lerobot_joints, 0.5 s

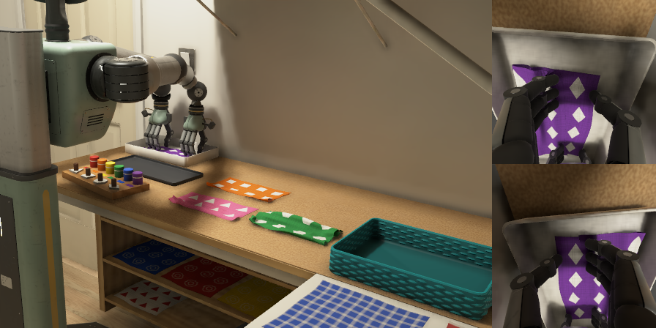R joints 93 -15 -133 26 -73 42 -40, 666 -19 806, -6 0 -100, -100 7 6, 36, tips 0 -28 145, 23 26 146, 0 26 147, -23 26 147. L joints 98 8 -125 50 -70 28 -50, 672 157 806, -4 0 -100, 100 -8 -4, 47, tips 0 33 145, 23 -32 146, 0 -32 146, -23 -32 146. Torso joints 648. Base. Camera -1023 -1267 1373, 82 49 -28, 52 -85 3
{"right_j1.pos": 92.5, "right_j2.pos": -15.4, "right_j3.pos": -133.1, "right_j4.pos": 26.0, "right_j5.pos": -72.5, "right_j6.pos": 41.9, "right_j7.pos": -39.9, "right_grip.pos": 29, "right_thumb_x.pos": 0.0, "right_thumb_y.pos": -27.6, "right_thumb_z.pos": 144.8, "right_index_x.pos": 23.0, "right_index_y.pos": 25.6, "right_index_z.pos": 146.4, "right_middle_x.pos": 0.0, "right_middle_y.pos": 26.0, "right_middle_z.pos": 147.0, "right_ring_x.pos": -23.0, "right_ring_y.pos": 26.0, "right_ring_z.pos": 146.6, "left_j1.pos": 97.7, "left_j2.pos": 8.2, "left_j3.pos": -124.5, "left_j4.pos": 50.2, "left_j5.pos": -69.8, "left_j6.pos": 28.2, "left_j7.pos": -50.3, "left_grip.pos": 37, "left_thumb_x.pos": 0.0, "left_thumb_y.pos": 33.2, "left_thumb_z.pos": 144.9, "left_index_x.pos": 23.0, "left_index_y.pos": -31.9, "left_index_z.pos": 146.3, "left_middle_x.pos": 0.0, "left_middle_y.pos": -31.7, "left_middle_z.pos": 146.2, "left_ring_x.pos": -23.0, "left_ring_y.pos": -31.6, "left_ring_z.pos": 146.4, "t1.pos": 647.6, "forward.pos": 0.0, "left.pos": 0.0, "turn_left.pos": 0.0}

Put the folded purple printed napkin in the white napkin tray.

{"right_j1.pos": 93.1, "right_j2.pos": -13.9, "right_j3.pos": -130.5, "right_j4.pos": 28.6, "right_j5.pos": -72.8, "right_j6.pos": 39.3, "right_j7.pos": -39.6, "right_grip.pos": 29, "right_thumb_x.pos": 0.0, "right_thumb_y.pos": -27.8, "right_thumb_z.pos": 144.8, "right_index_x.pos": 23.0, "right_index_y.pos": 26.2, "right_index_z.pos": 146.3, "right_middle_x.pos": 0.0, "right_middle_y.pos": 26.1, "right_middle_z.pos": 146.9, "right_ring_x.pos": -23.0, "right_ring_y.pos": 26.1, "right_ring_z.pos": 146.5, "left_j1.pos": 97.7, "left_j2.pos": 8.3, "left_j3.pos": -124.5, "left_j4.pos": 50.4, "left_j5.pos": -69.8, "left_j6.pos": 28.1, "left_j7.pos": -50.2, "left_grip.pos": 38, "left_thumb_x.pos": 0.0, "left_thumb_y.pos": 33.4, "left_thumb_z.pos": 144.8, "left_index_x.pos": 23.0, "left_index_y.pos": -32.0, "left_index_z.pos": 146.2, "left_middle_x.pos": 0.0, "left_middle_y.pos": -31.8, "left_middle_z.pos": 146.2, "left_ring_x.pos": -23.0, "left_ring_y.pos": -31.9, "left_ring_z.pos": 146.4, "t1.pos": 647.1, "forward.pos": 0.0, "left.pos": 0.1, "turn_left.pos": 0.0}
